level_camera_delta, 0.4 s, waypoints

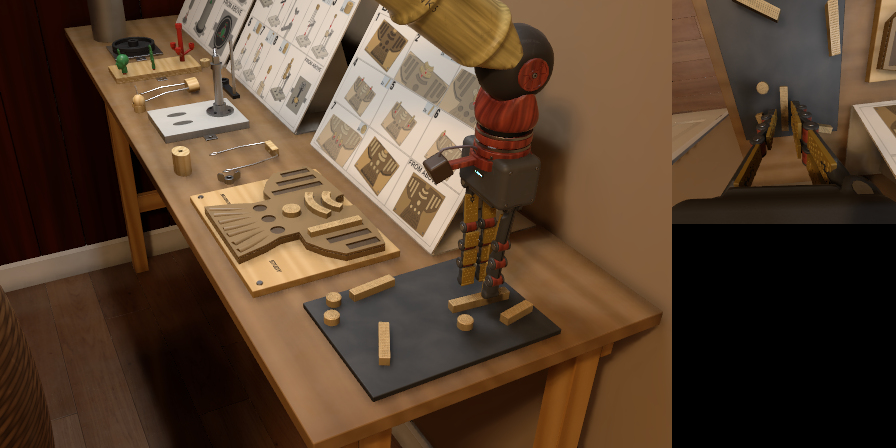R 187 526 746, -1 100 1, -37 -1 93, 23. Camera 579, 0 52 86, 100 0 0

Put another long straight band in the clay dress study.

R499521501500500500500
